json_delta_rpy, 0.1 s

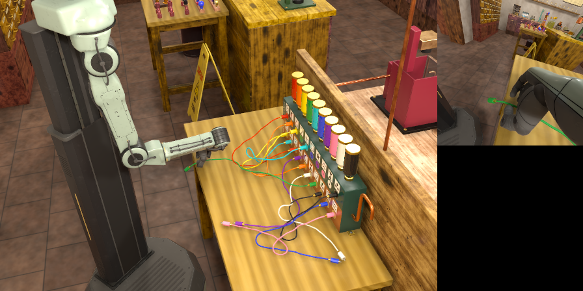R 128 340 15, -25 -24 -94, -68 73 0, 13, tips 22 33 129, 24 79 131, 8 52 89, -14 48 80. Base. Camera 1251 -811 1331, -52 60 -61, 78 62 -6

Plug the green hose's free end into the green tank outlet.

{"arm": {"position": {"x": -0.3, "y": -0.2, "z": -4.8}}}
